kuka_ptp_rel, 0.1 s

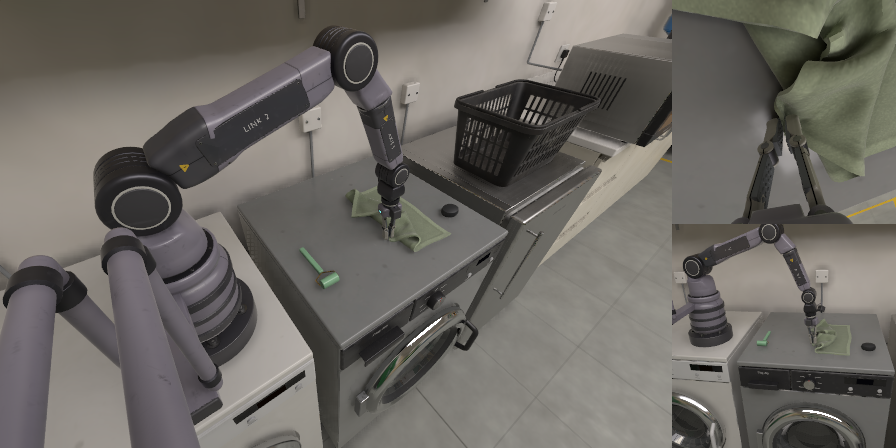R joints 2 65 92 -3 19 -76, 491 -22 20, 8 -2 -100, 97 -23 8, 4. Camera 28 -431 575, 43 62 -66, 82 -57 0

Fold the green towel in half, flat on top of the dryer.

PTP_REL {A1 0.26, A2 -0.77, A3 -1.31, A4 0.75, A5 3.29, A6 -0.56}
GRIP(0.0)
